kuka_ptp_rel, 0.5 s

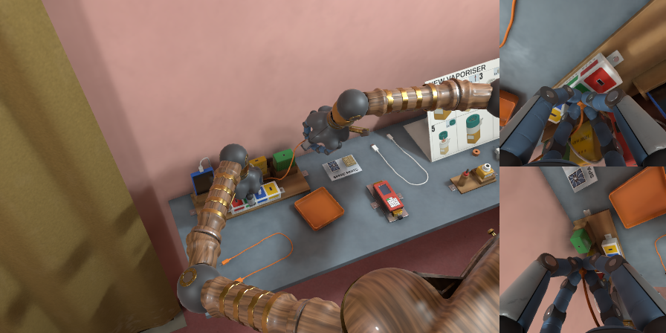R joints 41 73 -90 112 52 -82 -30, 732 -91 250, 43 10 -90, -18 98 3, 5, tips 0 -13 177, 13 0 178, 1 12 177, -12 0 178. L joints 36 61 -88 80 62 -74 -54, 788 126 69, 15 -17 -97, 15 98 -15, 2, tips 0 10 177, 15 0 178, 0 -12 178, -14 0 178. Torso joints 507. Base. Camera -44 514 1425, 54 -27 -80, -51 -86 -6

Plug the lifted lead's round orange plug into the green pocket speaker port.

R: PTP_REL {A1 -0.02, A2 0.03, A3 0.04, A4 -0.02, A5 0.05, A6 -0.01, A7 -0.02}
R: GRIP(0.0)
L: PTP_REL {A1 0.10, A2 0.31, A3 0.64, A4 0.55, A5 0.25, A6 -0.57, A7 -0.19}
L: GRIP(0.0)
